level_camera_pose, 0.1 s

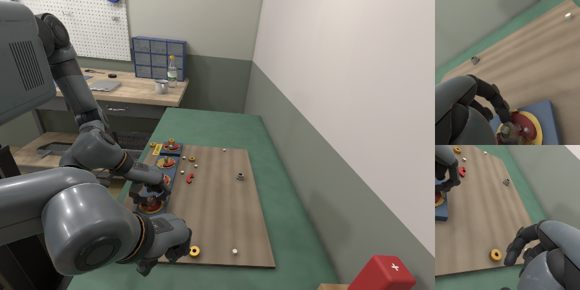R -66 404 244, 0 100 0, 66 0 75, 14, tips 18 25 108, 26 68 109, 6 44 75, -13 40 67. L -147 472 452, 4 100 2, -92 4 -39, 11, tips 17 -27 108, 25 -63 109, 6 -45 63, -13 -42 57. Base. Camera 512, 5 51 86, 100 -10 0
R483601311500600500566500575014t500500500i500500500m500500500r500500500 L463618363504600502408504461011t500500500i500500500m500500500r500500500 B500500500

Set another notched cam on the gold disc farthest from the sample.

R484601311500600500566500575014t500501499r500500499 L463616363504600502408504461015t500502500i500497500r500501501
